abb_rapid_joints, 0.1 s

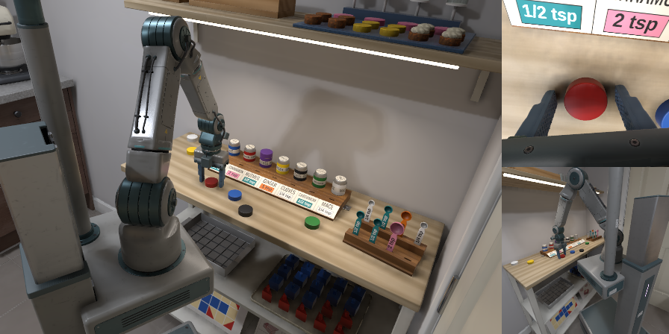R joints -53 28 -14 125 13 28 -5, 369 267 852, 1 0 -100, 56 -83 0, 66. Torso joints 495. Base. Camera -134 -684 1544, 50 71 -50, 84 -55 6
MoveAbsJ [-52.7,27.9,-13.7,124.6,12.9,28.3,-5.2], vmax, fine, tool0;
g_MoveTo 66.1;
Set_torso [495.4];
Set_base [0.0,0.0,0.0];

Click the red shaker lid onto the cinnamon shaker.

MoveAbsJ [-52.6,28.0,-13.6,124.6,13.0,28.2,-5.3], vmax, fine, tool0;
g_MoveTo 26.1;
Set_base [0.1,0.0,0.0];
